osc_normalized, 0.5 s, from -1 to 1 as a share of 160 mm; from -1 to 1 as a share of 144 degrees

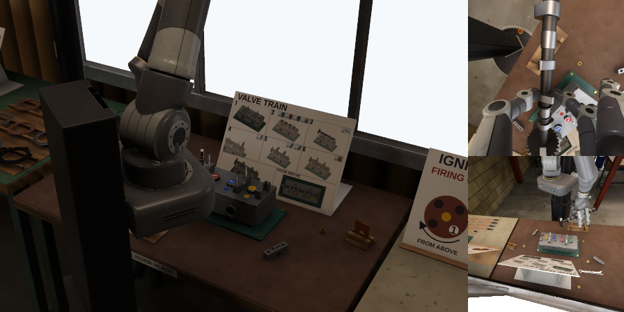R 169 325 218, -2 -3 -100, 45 89 -4, 21, tips 0 -24 175, 30 107 171, 0 20 178, -30 97 176. Base. Camera -316 -1042 1078, 41 76 -51, 88 -47 0

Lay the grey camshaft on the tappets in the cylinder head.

[0.156, 0.006, 0.071, -0.007, 0.002, 0.140, 0.92, 0.000, 0.000, 0.000, 0.000, 0.000, 0.000, 0.000, 0.000, 0.000, 0.000, 0.000, 0.000, 0.000, 0.000, 0.000]
